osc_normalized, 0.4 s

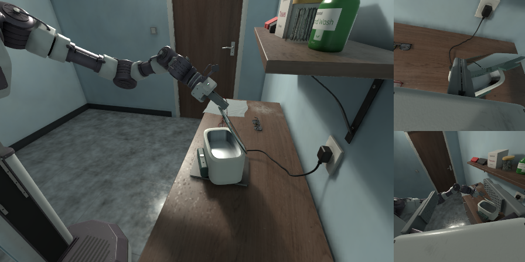R 449 -47 608, 25 97 -7, 97 -24 4, 104. L 737 339 211, 81 -11 -57, -14 -99 -1, 0. Camera 772 -283 504, -20 82 -54, 97 23 -1

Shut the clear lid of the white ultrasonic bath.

[-0.002, 0.003, 0.000, 0.000, 0.000, 0.000, -1.00, -0.255, -0.133, -0.206, 0.012, 0.090, 0.072, 1.00]
